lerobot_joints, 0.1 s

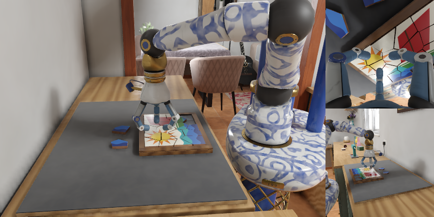R joints -10 49 -92 117 51 74 115, 273 -308 51, -2 1 -100, -80 61 2, 45, tips 0 -31 133, 26 15 133, -27 15 132. Torso joints 469. Base. Camera 941 0 407, -85 -37 -37, -39 92 0
{"j1.pos": -9.5, "j2.pos": 49.5, "j3.pos": -91.5, "j4.pos": 116.6, "j5.pos": 50.7, "j6.pos": 74.3, "j7.pos": 115.5, "grip.pos": 32, "thumb_x.pos": 0.0, "thumb_y.pos": -31.1, "thumb_z.pos": 132.5, "index_x.pos": 26.3, "index_y.pos": 15.2, "index_z.pos": 132.6, "middle_x.pos": -26.8, "middle_y.pos": 15.1, "middle_z.pos": 132.4, "t1.pos": 469.2, "forward.pos": 0.0, "left.pos": 0.0, "turn_left.pos": 0.0}

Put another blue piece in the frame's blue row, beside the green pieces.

{"j1.pos": -0.3, "j2.pos": 55.8, "j3.pos": -86.3, "j4.pos": 103.2, "j5.pos": 56.6, "j6.pos": 79.4, "j7.pos": 135.2, "grip.pos": 32, "thumb_x.pos": 0.0, "thumb_y.pos": -31.1, "thumb_z.pos": 132.5, "index_x.pos": 25.7, "index_y.pos": 14.4, "index_z.pos": 132.2, "middle_x.pos": -26.9, "middle_y.pos": 15.2, "middle_z.pos": 132.3, "t1.pos": 469.2, "forward.pos": -0.1, "left.pos": 0.0, "turn_left.pos": 0.0}
